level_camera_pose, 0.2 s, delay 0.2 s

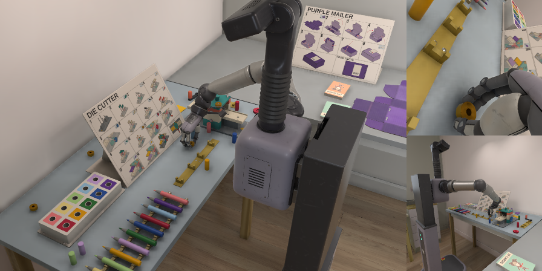R -42 992 1312, 0 100 0, -71 0 -71, 17, tips 13 25 104, 20 53 105, 5 55 105, -8 36 47. Base. Camera 1007, 0 59 81, 100 0 0
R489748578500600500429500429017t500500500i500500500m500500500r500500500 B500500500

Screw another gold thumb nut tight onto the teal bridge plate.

R491734581500600500425500434002t502517494i498490497m500492497r500499501
